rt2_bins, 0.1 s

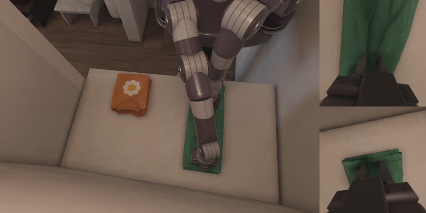R 604 0 18, 14 0 -99, 1 -100 0, 39. L 373 -3 21, 25 0 -97, 1 -100 0, 36. Base. Camera 677 -88 916, -32 -14 -94, -15 98 -9

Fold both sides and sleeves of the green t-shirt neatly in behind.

0 128 128 128 128 128 128 150 128 128 128 128 128 128 158 128 128 128
